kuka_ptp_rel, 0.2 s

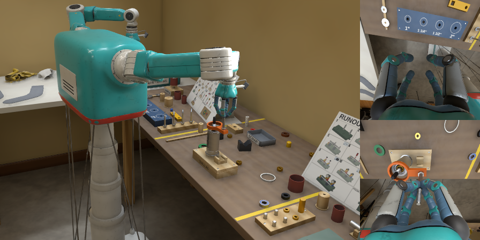R joints 70 94 -71 125 -82 79 9, 351 -380 252, 0 2 -100, -79 -61 -1, 3, tips 0 -8 122, 7 0 122, 0 9 122, -9 0 123. L joints 70 97 -58 122 -74 90 0, 351 396 324, 0 0 -100, 73 -68 0, 40, tips 0 27 123, 27 0 123, 0 -26 123, -27 0 123. Torso joints 542. Base. Camera -548 -1395 771, 52 76 -38, 83 -55 3

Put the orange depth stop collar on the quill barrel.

R: PTP_REL {A1 -0.29, A2 -0.17, A3 -0.07, A4 -0.09, A5 -0.12, A6 -0.50, A7 0.23}
R: GRIP(0.0)
R: SET_thumb({thumb_x 0.0, thumb_y 0.0, thumb_z 0.9})
R: SET_index({index_x 0.0, index_y 0.0, index_z 1.0})
R: SET_middle({middle_x 0.0, middle_y 0.0, middle_z 1.0})
L: GRIP(40.0)
